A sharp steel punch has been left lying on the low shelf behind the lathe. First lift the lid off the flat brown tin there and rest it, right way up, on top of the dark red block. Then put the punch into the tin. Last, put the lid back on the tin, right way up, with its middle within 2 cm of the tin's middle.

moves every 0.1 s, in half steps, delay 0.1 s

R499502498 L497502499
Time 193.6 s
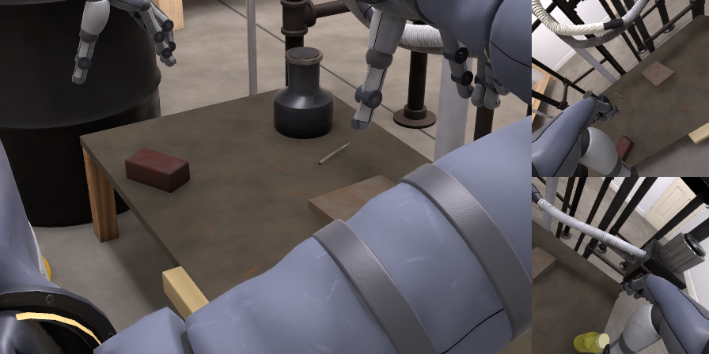C530 R533586426500600500588500547096t515488623i521606624m504606625r487607622l472604602e543550340 L454609508500600500412500453096t515512623i521394624m504394625r487393622l472396602e376616478

R497506499 L499506498
R497520499e504532505 L499520498e502500510
R497538499e504550505 L499536498e502518510
R499546498e506558504 L497544499e502526510
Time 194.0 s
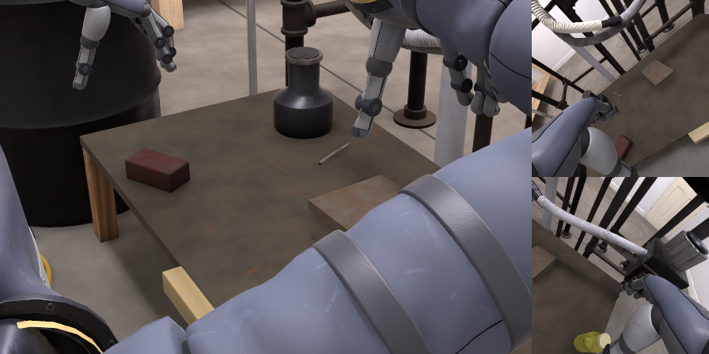C530 R533590426500600500588500547096t515488623i521606624m504606625r487607622l472604602e543554340 L454614507500600500412500453096t515512623i521394624m504394625r487393622l472396602e376620477

R499540498e504554505 L497540499e502522510
R499530498e504546503 L499530498e501514513
hold
hold
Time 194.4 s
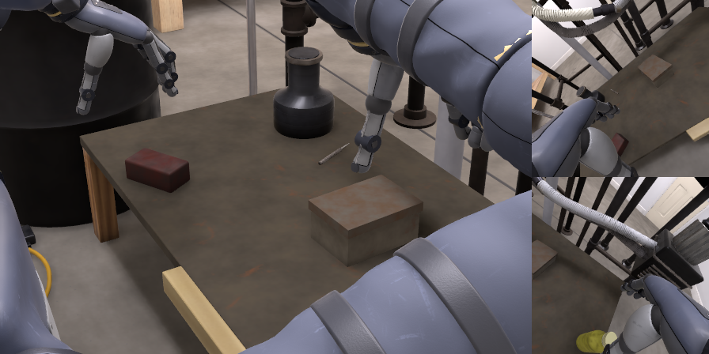C530 R533596426500600500588500547096t515488623i521606624m504606625r487607622l472604602e543560340 L454620508500600500412500453096t515512623i521394624m504394625r487393622l472396602e376627478

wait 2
R497502499 L497502499
hold
Lt500504499i500495498m500498499
Lt498512494i500491495m500491495r500495497l500498499
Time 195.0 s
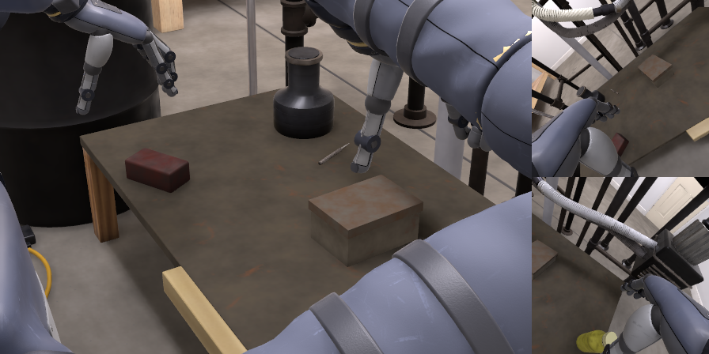C530 R533596426500600500588500547096t515488623i521606624m504606625r487607622l472604602e543560340 L454620508500600500412500453096t515512623i521394624m504394625r487393622l472396602e376626478

Lt501519489i500480487m500483489r500487492l499491494
Lt502519487i500480485m500481487r500483489l499487490
Lt500514488m500488490r500482487l498482483
Lt502507493i500493492m500491492r500489491l498487487
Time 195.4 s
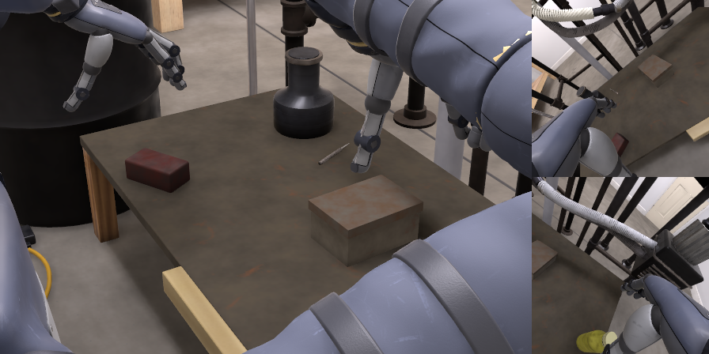C530 R533596426500600500588500547096t515488623i521606624m504606625r487607622l472604602e542560340 L454620508500600500412500453096t516532612i521375612m504376614r487379613l471386595e376626478

Lt499503497i500497497r500493494
Lt499501499r500497497l499497496
L504502498t499497503i500503503m500503503r500502502l501502502
L519508498t500495503i500503502m500502501
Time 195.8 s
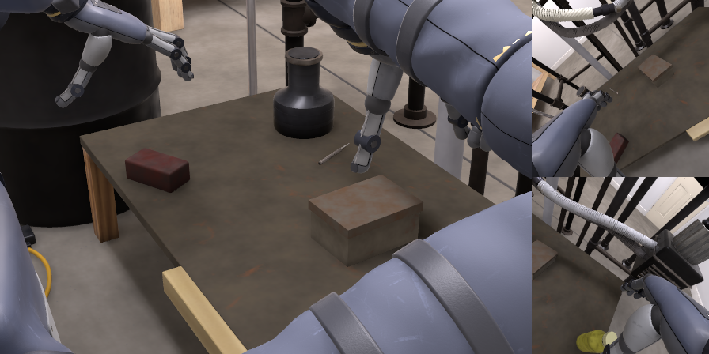C530 R533596426500600500588500547096t515488623i521606624m504606625r487607622l472604602e542560340 L454620508500600500412500453096t515536607i521370607m504370608r487370605l470376585e376626478

L539516497t500497502i500504503m500503503
L560524496500498500500t500495503i500504502m500501500
L575528496t500489507i500507504m500503502
L587532492502498499500t500499500i500501500m500501500
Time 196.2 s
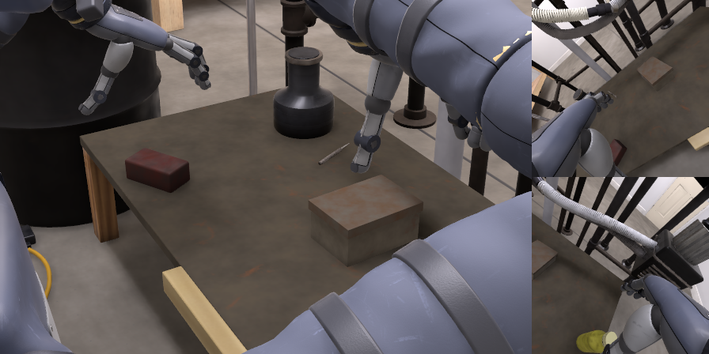C530 R533596426500600500588500547096t515488623i521606624m504606625r487607622l472604602e542560340 L465623507499600500412499452096t515531611i521375611m504373611r487373608l471380590e378619482

L591534492501496497500t500495503i500502502m500502502
L592534494t500507496i500496498m500499500
L592534494501498497500
L590534495501496497500e582322530
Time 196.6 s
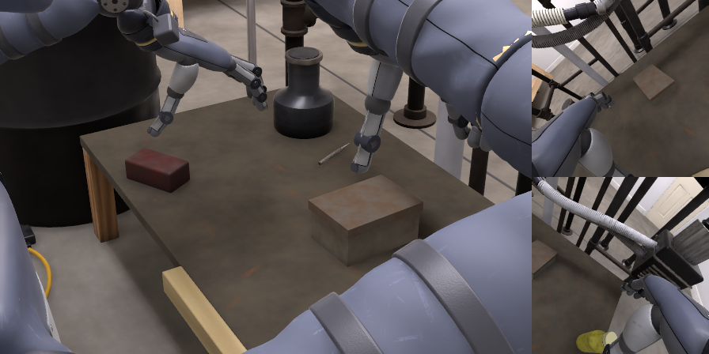C530 R533596426500600500588500547096t515488623i521606624m504606625r487607622l472604602e542560340 L485630506499600500413499451096t515529612i521376612m504374612r487373608l471380590e384595490

L590534495e609340520
L596536492499498498500e630376514
L596534492501498497500
L595538491500498496500
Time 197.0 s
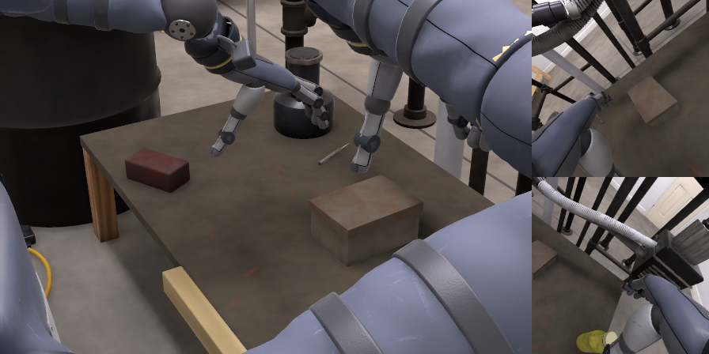C530 R533596426500600500588500547096t515488623i521606624m504606625r487607622l472604602e542560340 L505638505498600500414499449096t515533610i521374610m504374611r487373608l471380590e406570492

L591540492
L585544493499498498500
L577544495
L560538496501498497500
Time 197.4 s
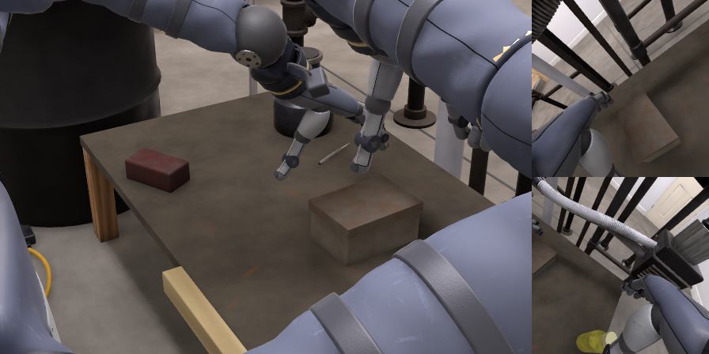C530 R533596426500600500588500547096t515488623i521606624m504606625r487607622l472604602e542560340 L524647504499600500415499448096t515533610i521374610m504374611r487373608l471380590e429566491

L542528496
L521512497
L505504497
hold
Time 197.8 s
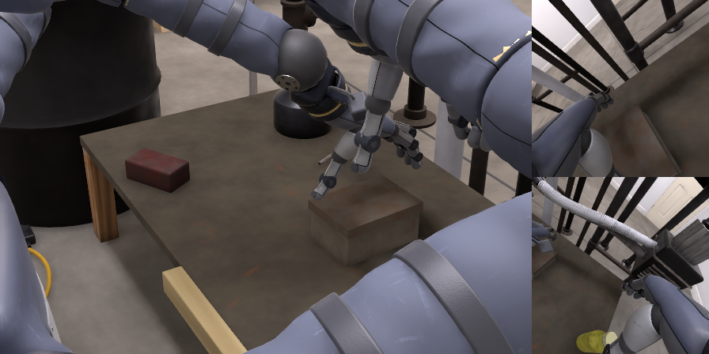C530 R533596426500600500588500547096t515488623i521606624m504606625r487607622l472604602e542560340 L532651504500600500415500447096t515533610i521374610m504374611r487373608l471380590e436567490

hold
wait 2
L495500498
hold
hold
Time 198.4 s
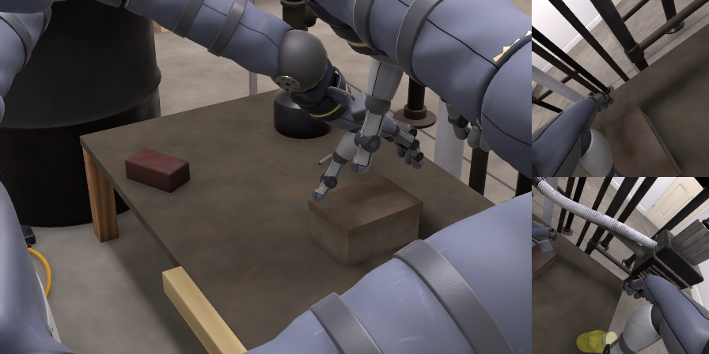C530 R533596426500600500588500547096t515488623i521606624m504606625r487607622l472604602e542560340 L532651504500600500415500447096t515533610i521374610m504374611r487373608l471380590e435567490

L497504499
L497520499
L497538499
L496544497
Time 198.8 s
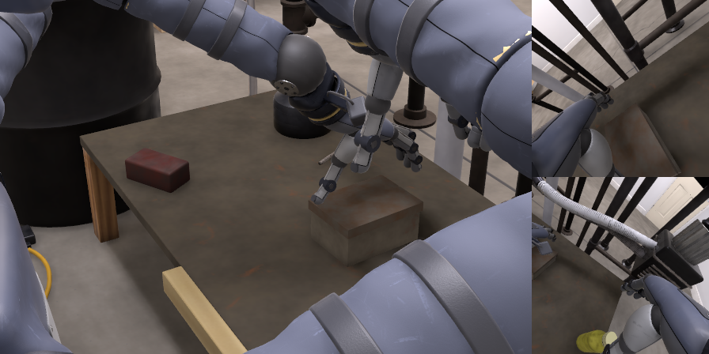C530 R533596426500600500588500547096t515488623i521606624m504606625r487607622l472604602e542560340 L532655504500600500415500447096t515533610i521374610m504374611r487373608l471380590e437568491

L498536496
L498522496
hold
hold
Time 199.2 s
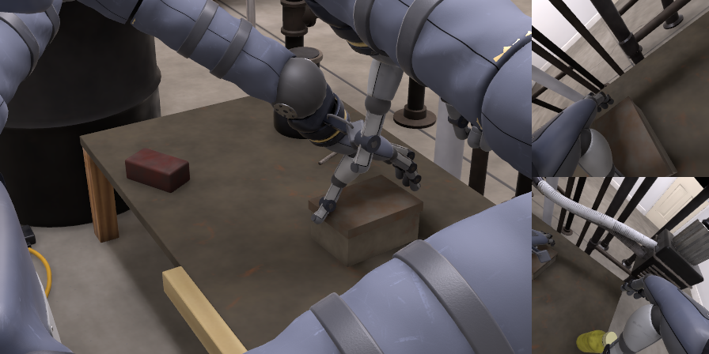C530 R533596426500600500588500547096t515488623i521606624m504606625r487607622l472604602e542560340 L532660504500600500415500447096t515533610i521374610m504374611r487373608l471380590e438570491

hold
Lt500492505i500507506m500508506r500509507l501509508
Lt500487509i500511509m500511509r500512509l501511510
Lt500488508i500511509m500511509r500513509l500506506
Lt500500502i500507505m500505504r500505503l500499499
Lt500500499i500501499m500497497
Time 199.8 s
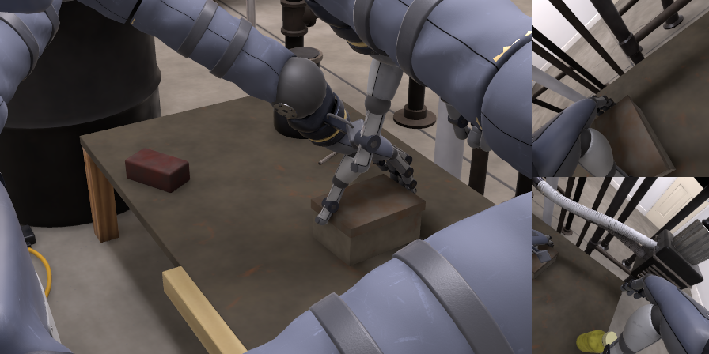C530 R533596426500600500588500547096t515488623i521606624m504606625r487607622l472604602e542560340 L532660504500600500415500447096t515526616i521382617m504383619r487383616l472390599e438570491

Lt500499500r500500499
Lt500490503i500504501m500502500r500501500l499502501
Lt500490504i500506503
L497494499i500507504m500505503r500501500
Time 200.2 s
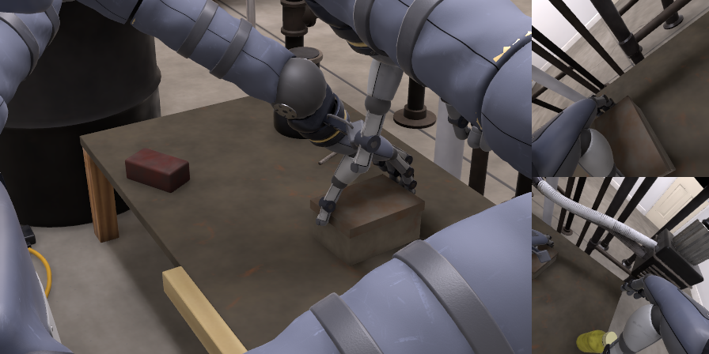C530 R533596426500600500588500547096t515488623i521606624m504606625r487607622l472604602e542560340 L532660504500600500415500447096t515523617i521383617m504383618r487384616l473392599e438570491

L497484499t500493503i500510505m500504502r500502501l499500500
L497474499t499492503
L497470499t499491503i499510504m500504501
L496474497t499490503i499511504r500503501
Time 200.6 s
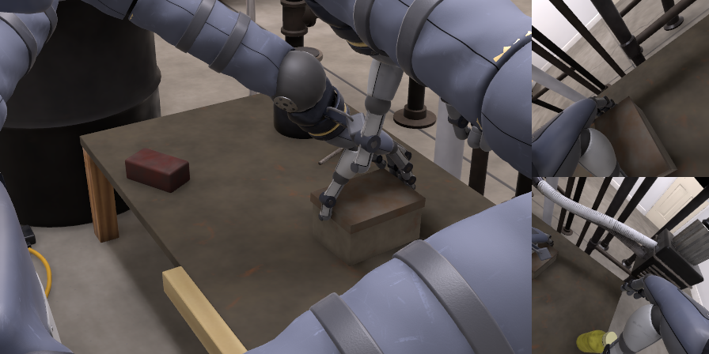C530 R533596426500600500588500547096t515488623i521606624m504606625r487607622l472604602e542560340 L532657504500600500415500447096t516522617i521384618m504384620r487384616l472395602e437569491

Lt499489504m500504501
hold
Lt498488504i500513505m501505501r501503501
Lt498486504
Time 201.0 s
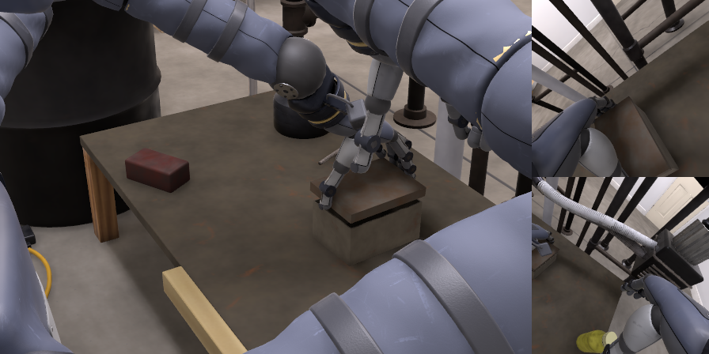C530 R533596426500600500588500547096t515488623i521606624m504606625r487607622l472604602e542560340 L532654504500600500415500447096t516522618i521384618m504385620r487385616l472395602e436567491

L489498501t499485505r501504502
L471492505
L446488512500502500500t499483505i499515505m500506502r500505502
L424484518500504500500
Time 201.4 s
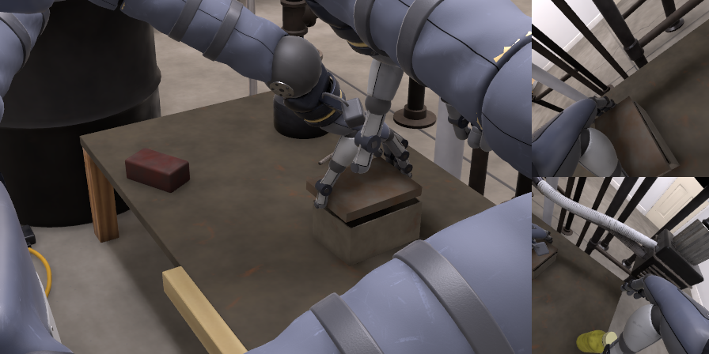C530 R533596426500600500588500547096t515488623i521606624m504606625r487607622l472604602e542560340 L528653505500600500415500447096t515522618i522384618m504385620r488385617l472395602e430567492

L410484525500504500500t499481505i499515505m500507501r500505502
L403486528500506500500t499479506i499515505m500507501r500505502
L400490532498508501500e408544506
L398490532499510503500
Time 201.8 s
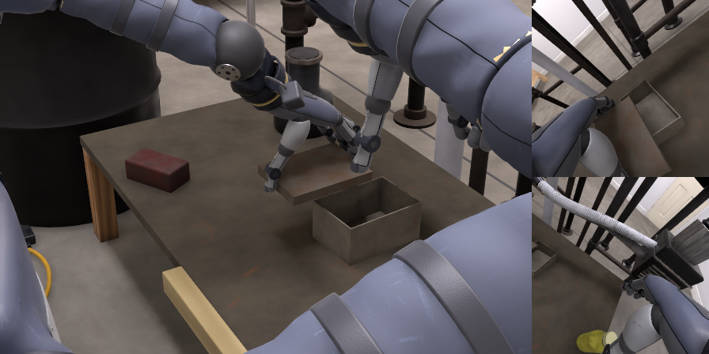C530 R533596426500600500588500547096t515488623i521606624m504606625r487607622l472604602e543560340 L509649511501600500413501451096t516521618i521384618m504385620r488385617l472394601e406574493

L396490533501510502500
L396488533501510502500
L398492537498514501500
L401496542498522501500
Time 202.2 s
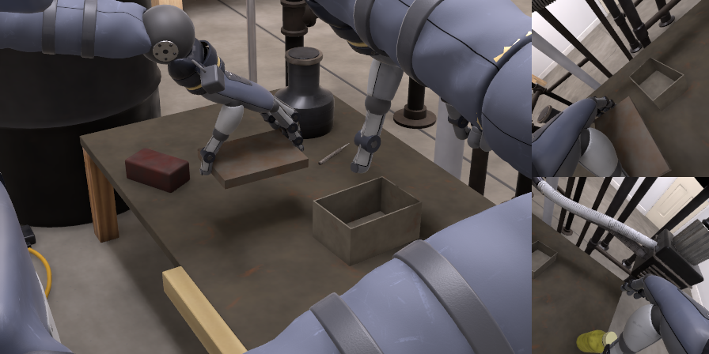C530 R533596426500600500588500547096t515488623i521606624m504606625r487607622l472604602e543560340 L488647518501600500409501458096t516521618i521385618m504385620r487385617l472394601e383600489

L409502545498528501500t498479506i500516506r500506502e475564479
L424506545498534501500e492514493
L443510542498538501500
L457512540498538501500
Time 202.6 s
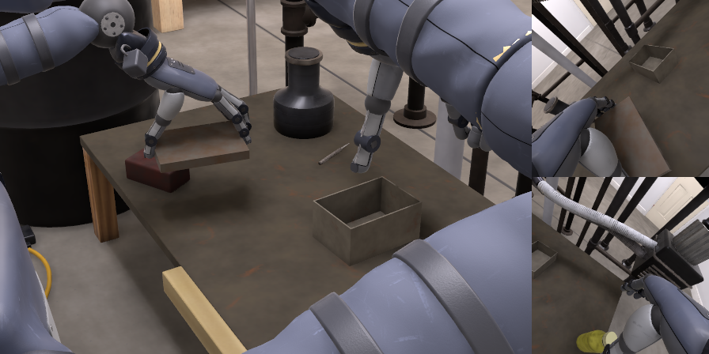C530 R533596426500600500588500547096t515488623i521606624m504606625r487607622l472604602e543560340 L471648528501600499402501479096t515522618i521385619m504385620r487386617l472394601e378613484

L462512536498536501500
L464510532498536501500
L463512530497538499500e533402533
L459510535497536499500e549370534
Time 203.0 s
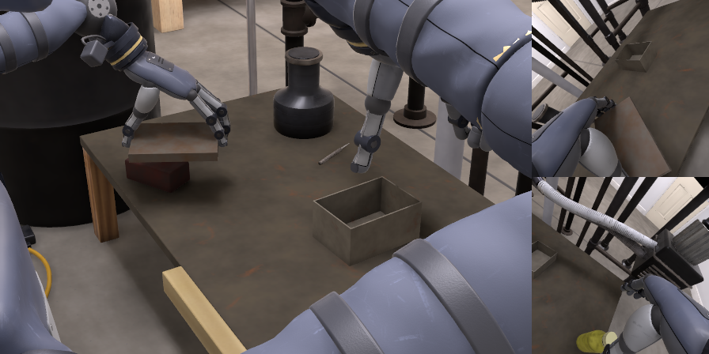C530 R533596426500600500588500547096t515488623i521606624m504606625r487607622l472604602e543560340 L464651536500600496400501507096t515522618i521385619m504385620r487386617l472394601e382604488

L460510537499532498500
L468508535501530497500
L479524521502526499500
L491544509502516499500
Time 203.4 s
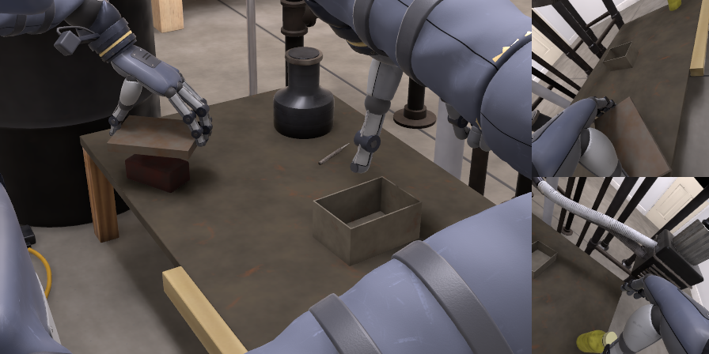C530 R533596426500600500588500547096t515488623i521606624m504606625r487607622l472604602e542560340 L457654546500600495405502530096t515522618i521385619m504385620r487386617l472394601e394586493

L492548502500508500500
L495540498
L497530495
L497522495t498480506i499515505m501507502r501507503
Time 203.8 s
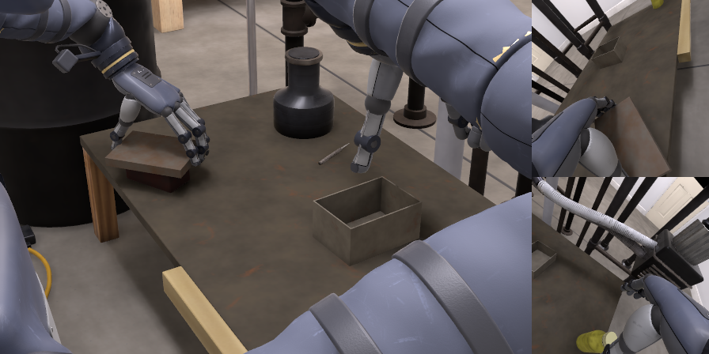C530 R533596426500600500588500547096t515488623i521606624m504606625r487607622l472604602e542560340 L456664547500600495407502536096t515522618i521385619m504385620r487386617l472394601e400587495

L497514495
hold
hold
L496504495499500498500t503483506i499511504m500504501r500506502l500499499
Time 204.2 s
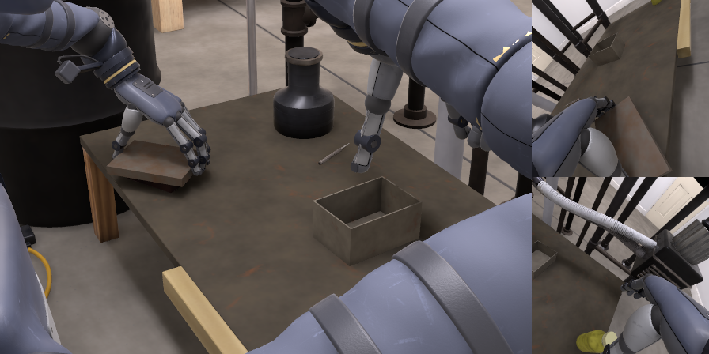C530 R533596426500600500588500547096t515488623i521606624m504606625r487607622l472604602e542560340 L456666547500600495407502536096t515523618i521385619m504386620r488386618l472394601e401588495

Lt499495502i500504501m500501500r500502501
Lt499501499i500499499m500499499r500499499
Lt498502499i500498499m500498499r500497498l499496497
L495502494t503503497i500497498m500497497r500497497l499494496
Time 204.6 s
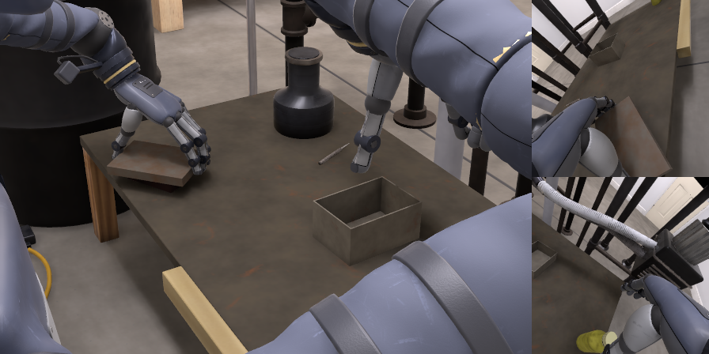C530 R533596426500600500588500547096t515488623i521606624m504606625r487607622l472604602e542560340 L456666547500600495407502536096t516524617i521383618m504385620r488385617l473396602e401589495

Lt502504497i500496497m500496497r500496497
Lt500509493i500492493m500491493r500491493l499485488
Lt495507494m500493495
Lt497504497i500496497l499490492
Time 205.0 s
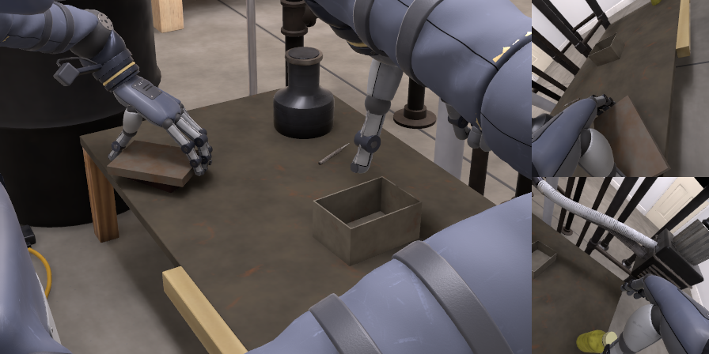C530 R533596426500600500588500547096t515488623i521606624m504606625r487607622l472604602e542560340 L456667547501600495407502536096t517531612i521377613m504378615r487378612l472387596e401589495

Lt499499500m500498499l499496496
L497494495i500501501r500499500l499497497
L496480497
L496464497
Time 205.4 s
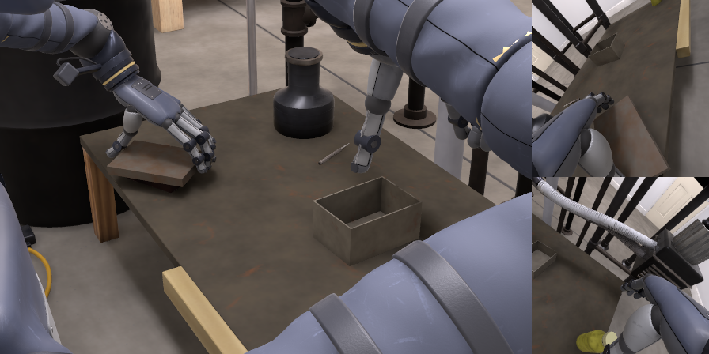C530 R533596426500600500588500547096t515488623i521606624m504606625r487607622l472604602e542560340 L456666547501600495407503536096t515532611i521375611m504375613r487374609l471379589e400588495

L497452495
L497452495
L496468495
hold
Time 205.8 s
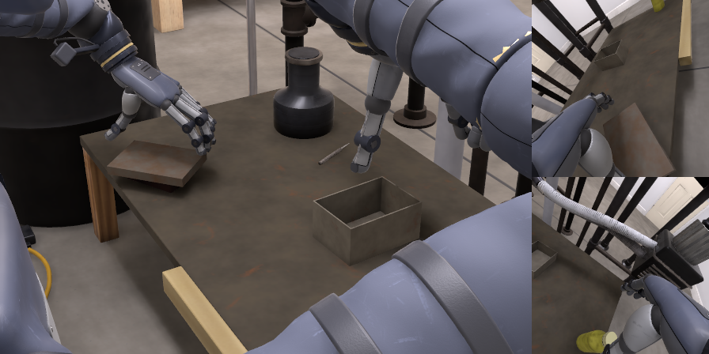C530 R533596426500600500588500547096t515488623i521606624m504606625r487607622l472604602e542560340 L456657547501600495407503536096t515532611i521375611m504375612r487374609l471379588e397587494

hold
hold
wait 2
L499498494
hold
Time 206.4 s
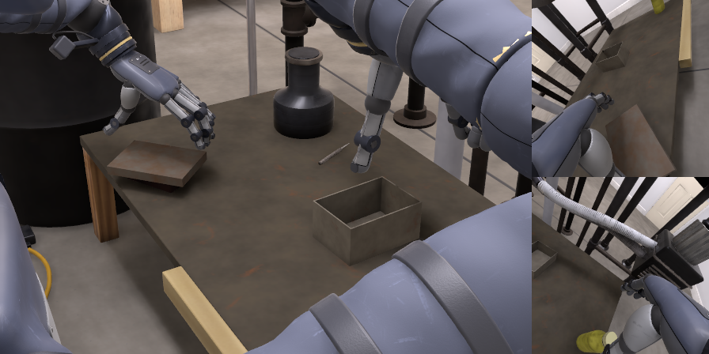C530 R533596426500600500588500547096t515488623i521606624m504606625r487607622l472604602e542560340 L456657547501600495407503536096t515532611i521375611m504375612r487374609l471379588e397587494

hold
L497496495
hold
hold
Lt500499501i500501501m500501501
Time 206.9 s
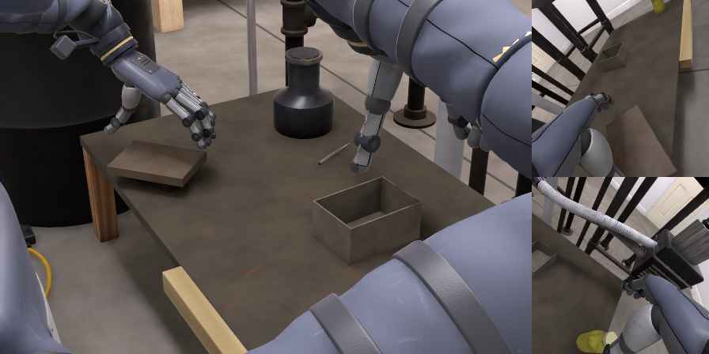C530 R533596426500600500588500547096t515488623i521606624m504606625r487607622l472604602e542560340 L456656547501600495407503536096t515532611i521375612m504375613r487374609l471379588e397586494

Lt500496504i498505505m500515503r500509504l500502502
Lt502490508i496512509m500556497r500541507l501518513
Lt501485510i495517511m501572477r501577483l505559514
Lt501485509i496515508m502561463r502573460l508578487
Lt501489505r501544452l506561460
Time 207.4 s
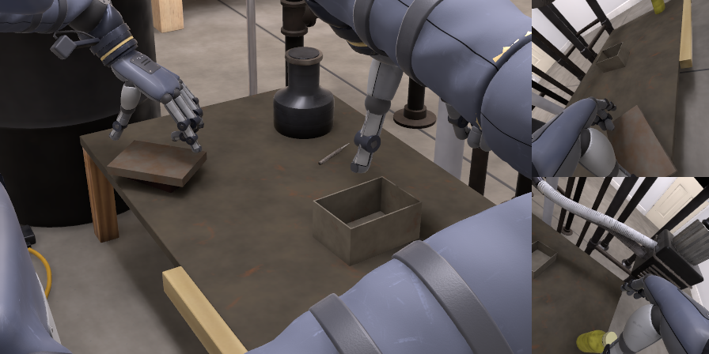C530 R533596426500600500588500547096t515488623i521606624m504606625r487607622l472604602e542560340 L456656547501600495407502536084t517518621i516391622m505446595r489447597l475435603e397586494

Lt499495502m501509484r501512470l504527458
Lm500502493r501502492l501504480
Lm500502494r501500498
L497492495500496500500t499488502i500508502r500500498l500499497
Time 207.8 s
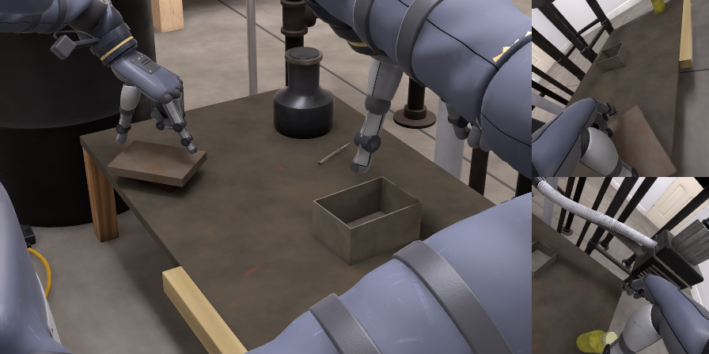C530 R533596426500600500588500547096t515488623i521606624m504606625r487607622l472604602e542560340 L456656547501600495407503536073t516513623i515394624m506455576r490460569l479462563e397586494

L497482495501490502500i499511502r500500497
L499474494501484502500t499488501i499511501
L502468490503478501500t500491498i500512495
L504468489503472501500t500490492i500510491
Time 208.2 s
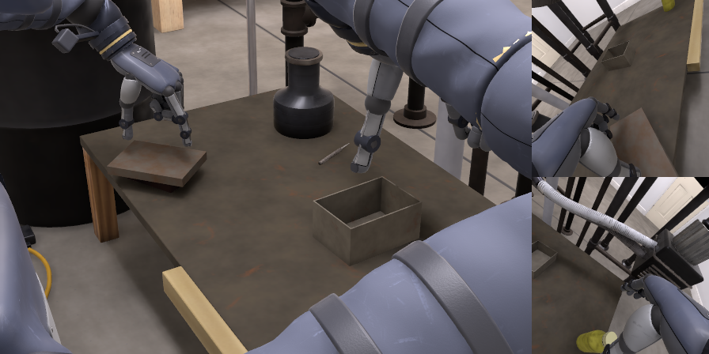C530 R533596426500600500588500547096t515488623i521606624m504606625r487607622l472604602e542560340 L457652546500600496403501525051t515499625i515409625m506457574r490460566l478461560e391588492

L506472490502468499500t500489486i501513483
L508480489501468502500t501490484i501511486
L509484487501468502500t501490488i501510491
L511484486503468501500t501487494i501510498e487526495
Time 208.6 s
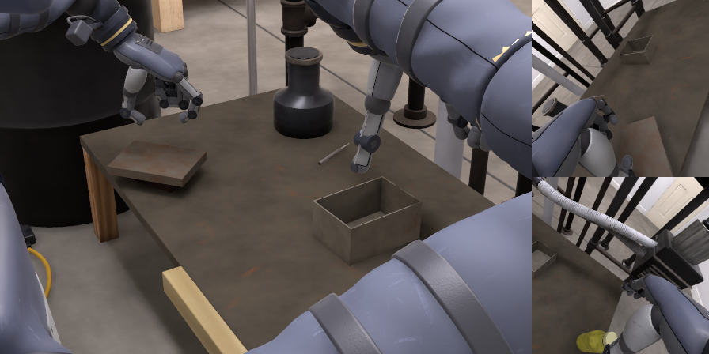C530 R533596426500600500588500547096t515488623i521606624m504606625r487607622l472604602e542560340 L461647546500600497400500501029t516485609i516424608m506457574r490460566l478461560e384598489

L512486488503466501500t501490498i502512500
L512488488503468501500t501489500i501505500
L514486491503470501500t501493500i501505500
L512488492503474501500t499502499i500503498r500500499
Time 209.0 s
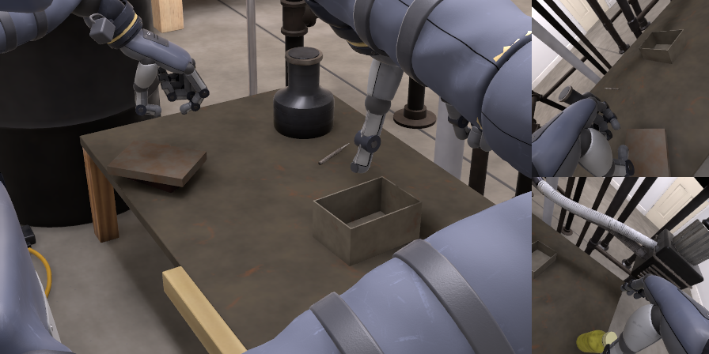C530 R533596426500600500588500547096t515488623i521606624m504606625r487607622l472604602e543560340 L463645546500600499402500479013t517473607i518433608m506457574r490460566l478461560e381604488

L510488493502480499500t500504500i500503500r500499500
L506492493502486499500t500501500i500501500r500499500
Lr500500501
Lt501495500
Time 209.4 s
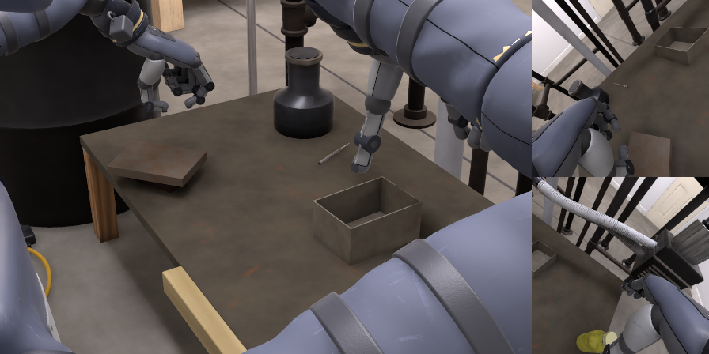C530 R533596426500600500588500547096t515488623i521606624m504606625r487607622l472604602e543560340 L466643545500600500406500466012t517473607i518436608m506457574r490459566l478461559e381606487

Lt501496498i501505498m500500499r500500499l501500499
Lt500498500i500501500m500499501r500500499l501500500
Lt500497499i500504499m500499500l500500499
L497502493498498501500t500500501i499498501m500500501l500500501
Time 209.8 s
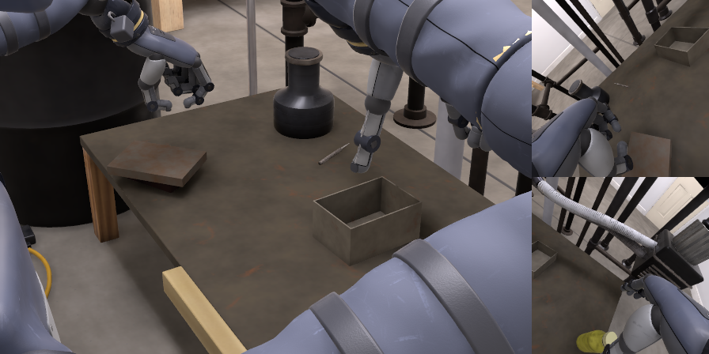C530 R533596426500600500588500547096t515488623i521606624m504606625r487607622l472604602e543560340 L466643545500600500406500466007t518470606i518438607m506456574r490460566l479461559e381606487

L495504494498496501500r500500501
L495508494496492502500e511480508
L495510494495488503500t500501500e512490507
L497512495495484504500e516488510
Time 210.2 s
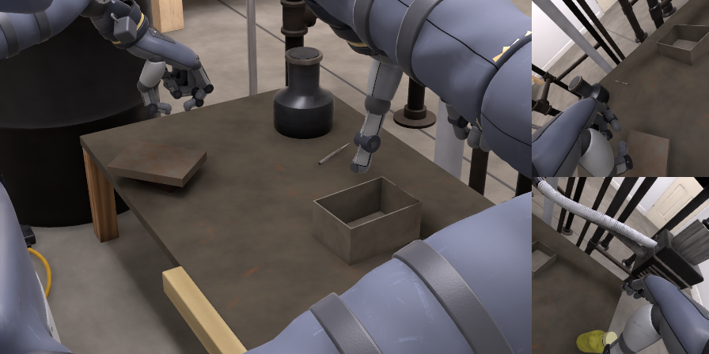C530 R533596426500600500588500547096t515488623i521606624m504606625r487607622l472604602e542560340 L465645545498600497408497460008t518470607i518436608m506457574r490460566l479461560e381608487

L499514494495482504500e516488510
L499518494495480504500e519494511
L503516492495476504500e520500510
L507514492496474506500e523500511
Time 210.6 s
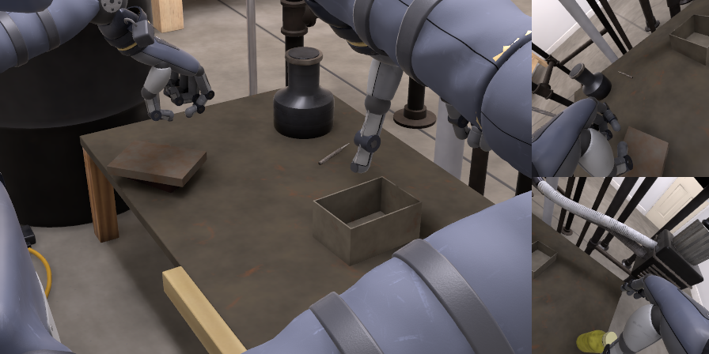C530 R533596426500600500588500547096t515488623i521606624m504606625r487607622l472604602e542560340 L466648546496600493416492446008t518470606i518436608m506457574r490460566l479461560e384612487

L511512495498474505500e526498512
L513508499500474504500
L517504499501472502500e528494513
L522498501504472500500e533500513
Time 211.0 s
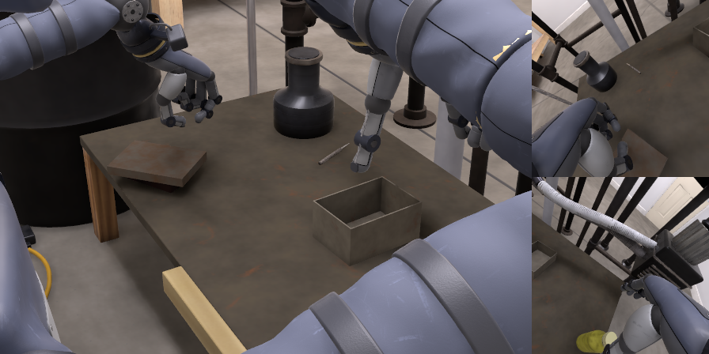C530 R533596426500600500588500547096t515488623i521606624m504606625r487607622l472604602e542560340 L471650546494599490429489430008t518470606i518436608m506457574r490460566l479461560e387609490

L529494500506474499500e542514514
L531490501507476497500e548528513
L531488501507478497500e552532513
L529486502507482497500e549530510
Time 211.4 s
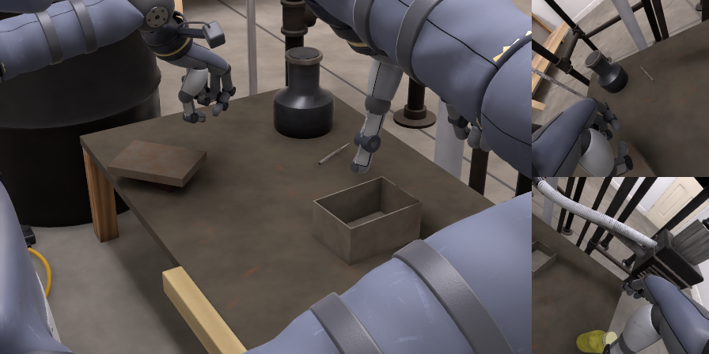C530 R533596426500600500588500547096t515488623i521606624m504606625r487607622l472604602e542560340 L478647547497600494443493418008t518470606i518436608m506457574r490460566l479461560e392608492

L526484503507484497500e546526509
L519486502507486497500e542520509
L516488501505490497500e536520505
L509492500505492497500e531516505
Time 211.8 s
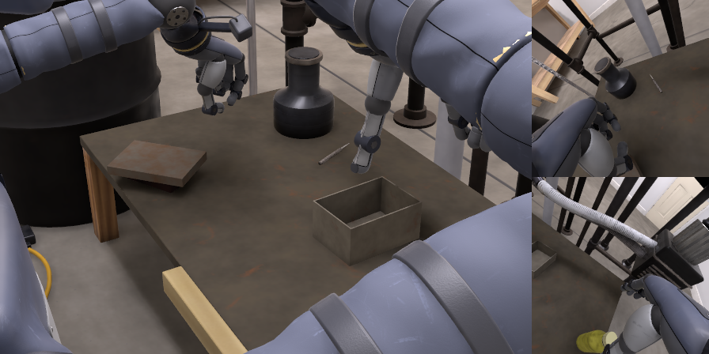C530 R533596426500600500588500547096t515488623i521606624m504606625r487607622l472604602e542560340 L484644548499600499451499413008t518470606i518436608m506457574r490460566l479461560e397609493

L503496501
hold
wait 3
L495502498
hold
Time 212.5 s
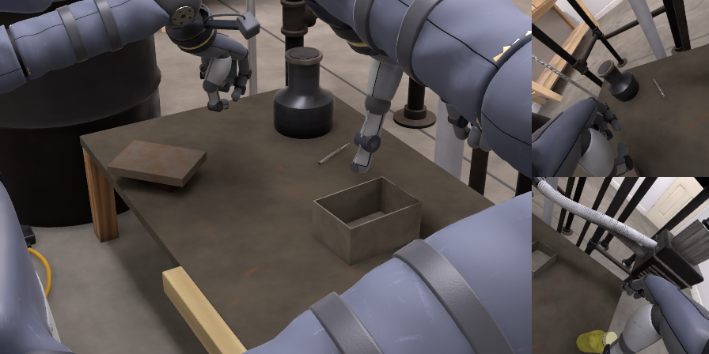C530 R533596426500600500588500547096t515488623i521606624m504606625r487607622l472604602e542560340 L484643548500600500453500412008t518470606i518436608m506457574r490460566l479461560e397609493

L495502498
hold
hold
L505510502499494498500
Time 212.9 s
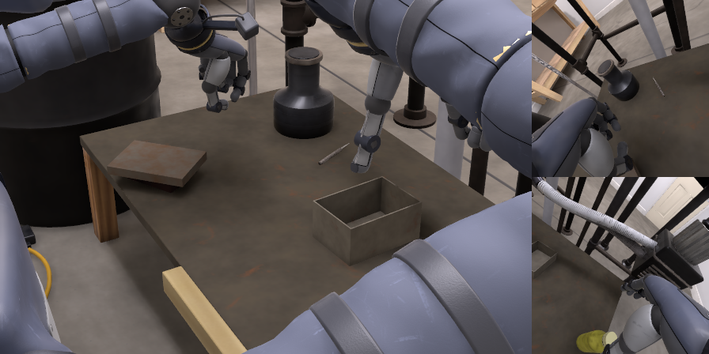C530 R533596426500600500588500547096t515488623i521606624m504606625r487607622l472604602e542560340 L484643548500600500453500412008t518470606i518436608m506457574r490460566l479461560e397609493

L516520506498488496500
L526530508499480494500
L534534511499474494500
L539540513499470494500
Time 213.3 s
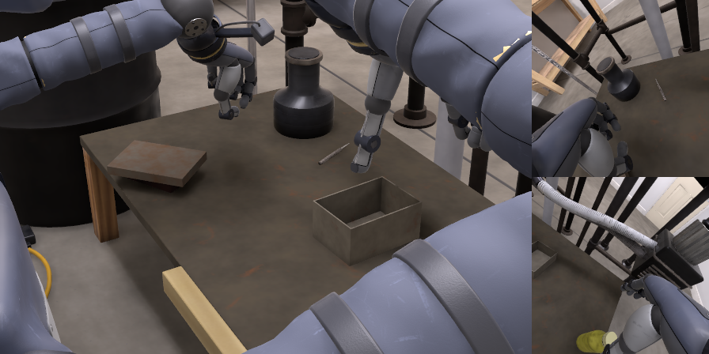C530 R533596426500600500588500547096t515488623i521606624m504606625r487607622l472604602e542560340 L490648550503600499466500406008t518470606i518436608m506457574r490460566l479461560e404615493

L544544513499470494500
L544542515498468492500
L546540514500468491500
L546536514501468493500
